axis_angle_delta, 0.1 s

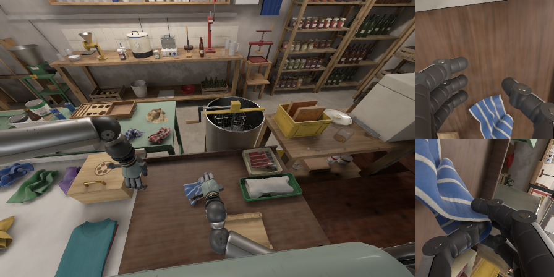R 485 -47 114, 88 3 -48, 44 32 84, 0, tips 0 -5 144, 23 -6 144, 0 10 150, -23 -2 144. L 466 258 186, -1 0 -100, 98 -18 0, 40, tips 0 30 145, 23 -28 147, 0 -28 147, -23 -28 147. Base. Camera 134 -7 778, 68 -8 -73, -11 -99 0

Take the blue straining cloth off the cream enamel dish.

right position: -0.2 -0.9 -0.6; rotation: 0.58 0.33 -0.75 2.7; thumb: 0.0 1.0 -0.5; index: 0.0 0.0 0.0; middle: 0.0 -1.5 -0.6; ring: 0.0 0.0 0.0
left position: 0.0 0.0 0.0; gripper: 4.0; thumb: 0.0 0.0 0.0; index: 0.0 0.0 0.0; middle: 0.0 0.0 0.0; ring: 0.0 0.0 0.0
base: 0.0 0.0 0.0
